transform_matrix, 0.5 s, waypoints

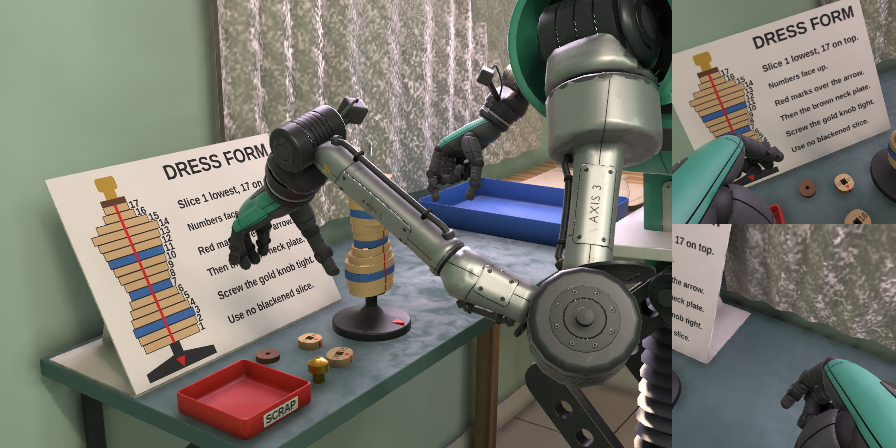R 422 -154 155, -16 43 -89, 99 7 -15, 31, tips 15 15 124, 15 78 125, 7 44 74, -10 40 66, -22 39 59. L 372 312 173, 1 -39 -92, -100 -1 0, 96, tips 15 12 123, 21 -106 124, 4 -106 125, -13 -107 122, -28 -104 102. Camera -295 1054 496, 60 -75 -27, -78 -62 -2
right matrix: 0.004 0.987 -0.161 0.422 0.901 0.066 0.429 -0.154 0.434 -0.147 -0.889 0.155; gripper: 0.031; thumb: 0.015 0.015 0.124; index: 0.015 0.078 0.125; middle: 0.007 0.044 0.074; ring: -0.010 0.040 0.066; little: -0.022 0.039 0.059
left matrix: 0.007 -1.000 0.006 0.372 -0.923 -0.009 -0.386 0.312 0.386 -0.003 -0.923 0.173; gripper: 0.096; thumb: 0.015 0.012 0.123; index: 0.021 -0.106 0.124; middle: 0.004 -0.106 0.125; ring: -0.013 -0.107 0.122; little: -0.028 -0.104 0.102

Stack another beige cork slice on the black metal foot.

right matrix: -0.074 0.996 -0.046 0.425 0.916 0.086 0.391 -0.222 0.394 -0.013 -0.919 0.055; index: 0.015 0.079 0.125; ring: -0.010 0.040 0.065; little: -0.021 0.040 0.059
left matrix: 0.007 -1.000 0.006 0.372 -0.923 -0.009 -0.385 0.313 0.385 -0.002 -0.923 0.172
